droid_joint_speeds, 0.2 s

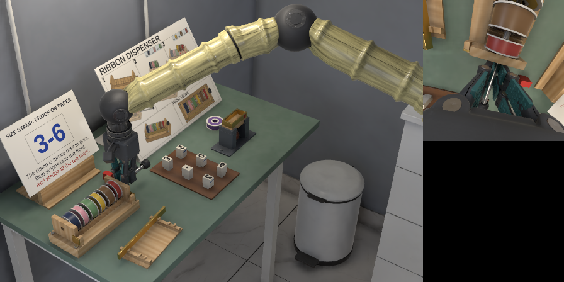R joints 112 31 42 63 124 70 -35, 945 -372 65, -1 -3 -100, 80 -60 0, 9. Torso joints 563. Camera 754 986 1153, -2 -81 -58, -100 3 0

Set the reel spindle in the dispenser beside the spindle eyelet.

[-0.02, 0.01, 0.02, -0.02, 0.02, 0.00, -0.03, 0.62, 0.000]
